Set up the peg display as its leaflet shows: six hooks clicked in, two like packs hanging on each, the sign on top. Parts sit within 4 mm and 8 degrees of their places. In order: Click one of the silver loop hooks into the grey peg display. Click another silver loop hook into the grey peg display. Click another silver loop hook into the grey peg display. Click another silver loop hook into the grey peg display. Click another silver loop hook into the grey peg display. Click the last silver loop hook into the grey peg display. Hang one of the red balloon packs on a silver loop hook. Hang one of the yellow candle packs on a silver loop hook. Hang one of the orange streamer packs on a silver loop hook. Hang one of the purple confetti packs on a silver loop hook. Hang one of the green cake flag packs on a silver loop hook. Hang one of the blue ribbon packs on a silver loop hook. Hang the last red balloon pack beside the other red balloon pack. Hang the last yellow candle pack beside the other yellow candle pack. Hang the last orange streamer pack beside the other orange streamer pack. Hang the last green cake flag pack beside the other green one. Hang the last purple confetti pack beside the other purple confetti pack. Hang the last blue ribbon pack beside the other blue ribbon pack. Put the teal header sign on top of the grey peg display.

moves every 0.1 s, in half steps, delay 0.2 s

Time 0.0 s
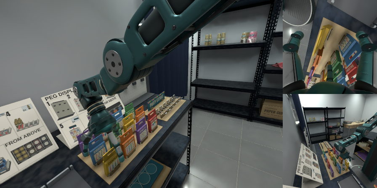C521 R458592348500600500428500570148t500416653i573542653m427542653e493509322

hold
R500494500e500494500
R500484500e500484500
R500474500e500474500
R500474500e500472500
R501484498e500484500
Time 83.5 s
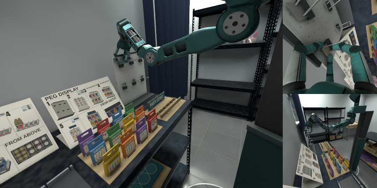C521 R463527484471593522486519403034t500471653i516509648m476514652e516519421

R497480501t500503500i504503504m501500500
R497482501503500505500t500508500i499500504m507496500
R497488501506502508500t500512500i495497503m511494500
R497494501509502511500t500512500i495497501m511494500
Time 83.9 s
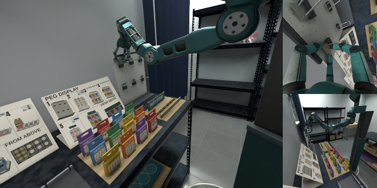C521 R464524484471593522486519403036t500473653i518511651m474515653e516517422

R496492501510502514500t500506500i495497500m510494500
R498494499508502513500t500504500m505497500
R500494500507502511500t500502499i497499499m502499499
Rt500506498i493496497m505497497
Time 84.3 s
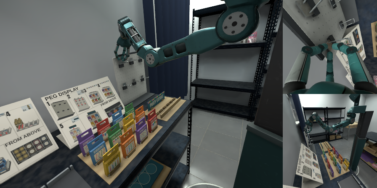C521 R463522484464589528483523404016t500485653i513508653m484509653e516521421

Rt500501500i499500500m502499500
Rt500499501
hold
R500500500
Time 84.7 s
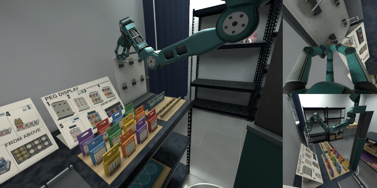C521 R462521484460586531481525405007t500489652i509505652m489506652e517523420

R496506501
R492512504
R495514503
R499512502
R502516501
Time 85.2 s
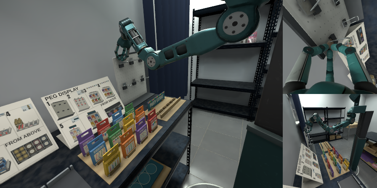C521 R462523485460587531481525405010t500487653i511506652m488507653e517523420

R502522501
R500530500
R499534502
R497534501t500501499m498501501
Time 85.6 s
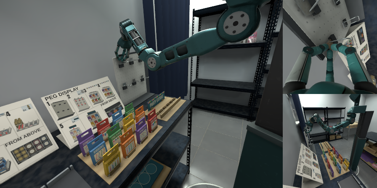C521 R462523485459586532481526405010t500486653i511506652m489506652e517525420

hold
hold
Rt500503499
R497528503t500504499
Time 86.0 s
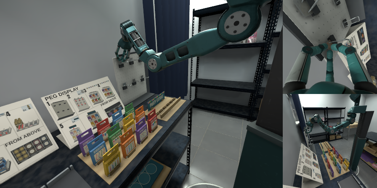C521 R462524484459585533480527406011t500484653i511506652m489506651e518527419

R499516504m498501502
R501502503t500501498i504502500m495503502
R513488494t500494498i509505500m489506502
R528476480t500485499i513507500m483510501
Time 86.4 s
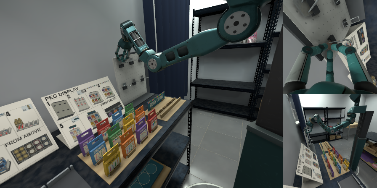C521 R462524484459585532481526405011t500485653i511506652m488507652e518526419

R552474458t500482501i515509500m484509500
R571484439t500482501i516509500m486508499
R573508425502502501500t500483501i517510500m487508499
R565534418501502503500t500483500i517510500m486508499
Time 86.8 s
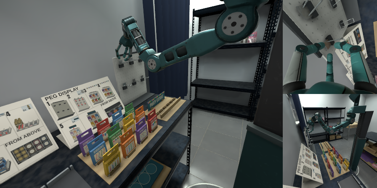C521 R468520480460586531481525405040t500472652i522513652m474515653e518527419

R553554416501504503500t500486500i513508500m488507500
R542566417501504503500
R538570418503504503500
R538574416503504503500
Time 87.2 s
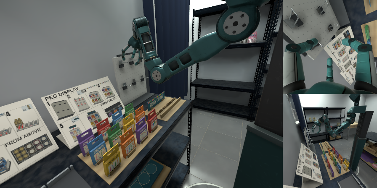C521 R482526464459585534478527406081t500451653i542524653m458524652e522542412

R538574418503506503500
R535574419503506503500
R535574419503506503500
R536574417503504503500
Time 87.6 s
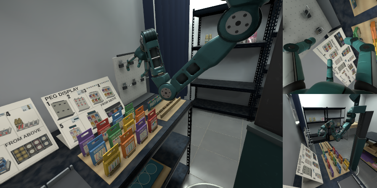C521 R490540447457582538474529408088t500448653i545526652m455526653e530560397

R538574418503504503500
R537572420504506506500
R534572421504506506500
R534574421503504503500
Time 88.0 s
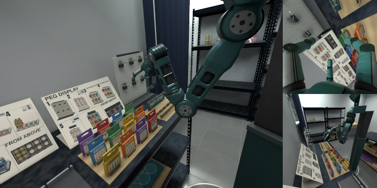C521 R497556429456580542470531410088t500448653i545526652m455526653e546574379

R535574419503504503500
R534572421503504505500
R536574421503502505500
R535572427503498503500
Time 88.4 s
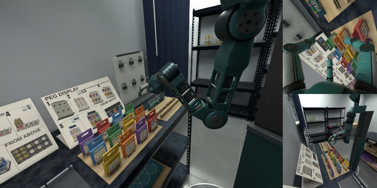C521 R505571412455576547465533412088t500448653i545526652m455526653e570581368

R527564444501490503500
R516552463499482502500
R508536482498480499500
R504520495498484499500
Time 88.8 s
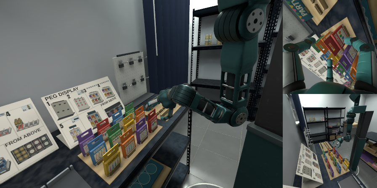C521 R512587397450573548467535412088t500448653i545526652m455526653e593580372

R501508498498490499500
hold
hold
hold
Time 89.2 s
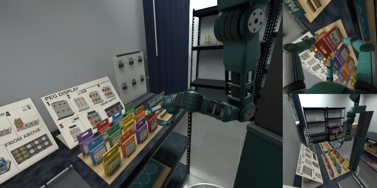C521 R513590395446573542475534409088t500448653i545526652m455526653e598578374

R494518504
R487536508
R484544510
R484542510t500503500i498499500m502499500
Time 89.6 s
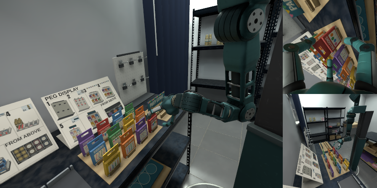C521 R512593396446573542476534409088t500448653i545526652m455526653e598578374

R489536507t500508500i493496500m507496500
R494530504t500501500i498499500m502499500
R499518504t500505499i493496499m507496499
Rt500509499i489494498m512493498
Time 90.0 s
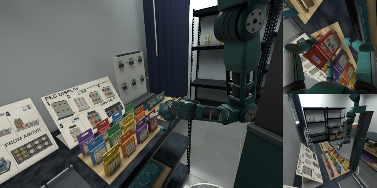C521 R509601397446573542476534409081t500452653i542524652m458524653e599578372

R500500500t500512498i486492497m515492497
hold
Rt500515498i492495499m517490497
Rt500514498
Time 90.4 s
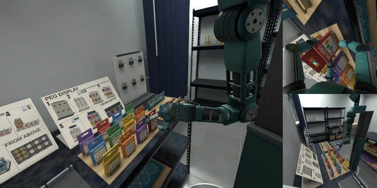C521 R509602398446573542476534409069t500453652i530517650m460523652e599578372

hold
R500494500e500494500
R500480500e500480500
R498464499e500464500
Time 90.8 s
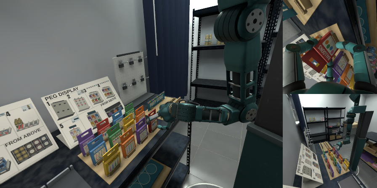C521 R509602398446573542476534409064t500454652i524514650m460523652e599578372

R498452499e498456499
R500442500e498456499
R500448500e498458499
R500456500e500458500
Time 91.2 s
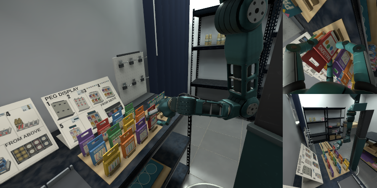C521 R509594398446573542476534409064t500454652i524514650m460523652e599572372

R500460500e502458501
R500458500e502458501
R500460500e502458501
R500458500e500458500
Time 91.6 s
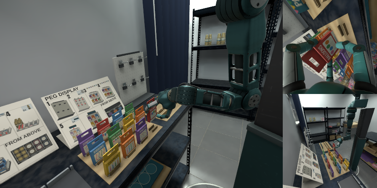C521 R509584398446573542476534409064t500454652i524514650m460523652e599563372

R500458500e500458500
R500462500e502458501
R500470500e504456501
Re504472501
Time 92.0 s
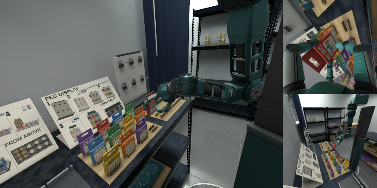C521 R509575398446573542476534409064t500454652i524514650m460523652e599554372

hold
hold
hold
hold
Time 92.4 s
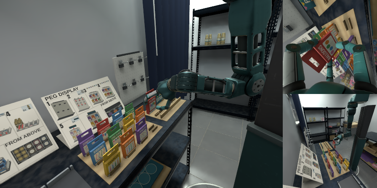C521 R509573398446573542476534409064t500454652i524514650m460523652e599548372

R500500519
R499502542
R498506569
R496510589
R496512602
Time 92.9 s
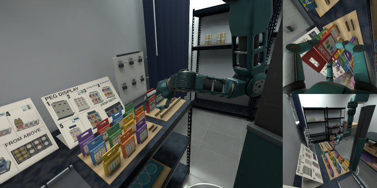C521 R509573402446573542476534409064t500454652i524514650m460523652e600548370

R495512606
R496510608
R495510610
R497512611
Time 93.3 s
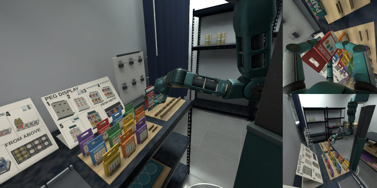C521 R508576425446574541476533409064t500454652i524514650m460523652e594549360

R497512611503500499500
R497510611
R495510610
R495512610
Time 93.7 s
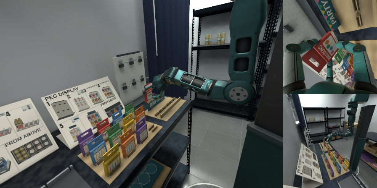C521 R507579448446573541477534409064t500454652i524514650m460523652e581551365

R493512609
R492512609
R486510605
R478508594
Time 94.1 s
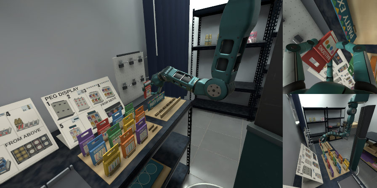C521 R506581471446573541477534409064t500454652i524514650m460523652e570550380

R470504579
R467502556
R468500534
R479498514
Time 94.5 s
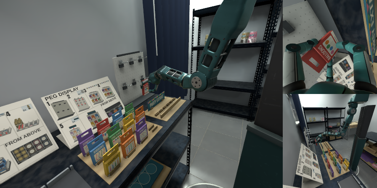C521 R502583488446573541477534409064t500454652i524514650m460523652e564546392

R492498504
hold
hold
R491502508
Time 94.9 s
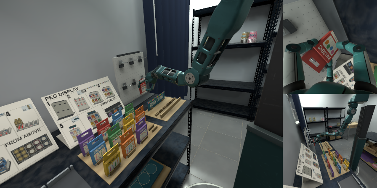C521 R497583493446573542476534409064t500454652i524514650m460523652e560544397

R482504515499498502500
R480506517
R480506515
R481506513
